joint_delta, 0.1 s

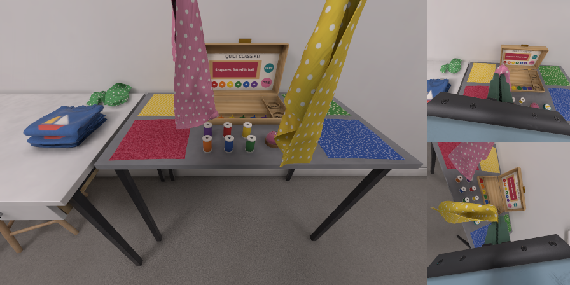R joints 163 38 -66 88 88 -99 -42, 541 -204 1269, 73 17 -66, 67 1 74, 2. L joints 157 13 -71 69 59 -89 42, 662 72 1263, 88 0 -47, -9 -98 -16, 2. Torso joints 267. Base. Head 0 40. Camera 241 -1 1177, 77 0 -64, 0 -100 0

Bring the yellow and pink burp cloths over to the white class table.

R500501500501500500500498 L500500500500500500500498 B500536500 E500499
